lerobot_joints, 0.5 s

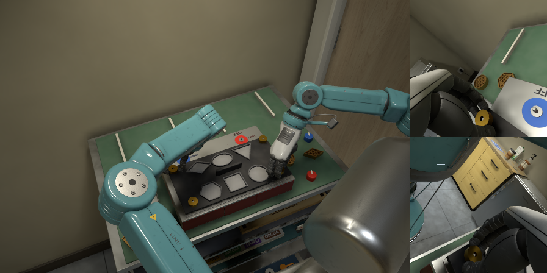R joints 109 35 -89 95 126 -74 -60, 469 -76 934, 0 0 -100, -45 89 0, 22, tips 15 28 125, 24 65 125, 7 65 125. L joints 126 23 -113 89 82 -101 129, 590 202 935, 0 0 -100, -37 -93 0, 21, tips 15 -28 125, 24 -65 125, 7 -65 126. Torso joints 189. Base. Camera 14 309 1683, 64 -23 -73, -37 -93 -3
{"right_j1.pos": 108.7, "right_j2.pos": 35.0, "right_j3.pos": -88.7, "right_j4.pos": 95.5, "right_j5.pos": 125.7, "right_j6.pos": -73.5, "right_j7.pos": -59.5, "right_grip.pos": 23, "right_thumb_x.pos": 15.0, "right_thumb_y.pos": 28.5, "right_thumb_z.pos": 124.7, "right_index_x.pos": 24.0, "right_index_y.pos": 65.4, "right_index_z.pos": 125.3, "right_middle_x.pos": 6.7, "right_middle_y.pos": 65.1, "right_middle_z.pos": 124.9, "left_j1.pos": 125.7, "left_j2.pos": 23.0, "left_j3.pos": -113.1, "left_j4.pos": 89.4, "left_j5.pos": 81.8, "left_j6.pos": -100.5, "left_j7.pos": 128.9, "left_grip.pos": 22, "left_thumb_x.pos": 15.0, "left_thumb_y.pos": -28.3, "left_thumb_z.pos": 124.7, "left_index_x.pos": 24.3, "left_index_y.pos": -64.9, "left_index_z.pos": 125.1, "left_middle_x.pos": 6.8, "left_middle_y.pos": -64.7, "left_middle_z.pos": 125.9, "t1.pos": 189.3, "forward.pos": 0.0, "left.pos": 0.0, "turn_left.pos": 0.0}

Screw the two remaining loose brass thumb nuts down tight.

{"right_j1.pos": 122.0, "right_j2.pos": 44.9, "right_j3.pos": -102.4, "right_j4.pos": 119.0, "right_j5.pos": 97.2, "right_j6.pos": -47.6, "right_j7.pos": 7.1, "right_grip.pos": 3, "right_thumb_x.pos": 17.2, "right_thumb_y.pos": 49.9, "right_thumb_z.pos": 117.3, "right_index_x.pos": 22.3, "right_index_y.pos": 55.7, "right_index_z.pos": 122.4, "right_middle_x.pos": 5.6, "right_middle_y.pos": 56.3, "right_middle_z.pos": 121.0, "left_j1.pos": 128.4, "left_j2.pos": 40.1, "left_j3.pos": -112.7, "left_j4.pos": 108.2, "left_j5.pos": 67.8, "left_j6.pos": -75.8, "left_j7.pos": 90.2, "left_grip.pos": 3, "left_thumb_x.pos": 16.9, "left_thumb_y.pos": -49.1, "left_thumb_z.pos": 117.4, "left_index_x.pos": 22.8, "left_index_y.pos": -54.7, "left_index_z.pos": 122.2, "left_middle_x.pos": 6.0, "left_middle_y.pos": -53.7, "left_middle_z.pos": 121.5, "t1.pos": 187.1, "forward.pos": -0.1, "left.pos": 0.0, "turn_left.pos": 0.0}
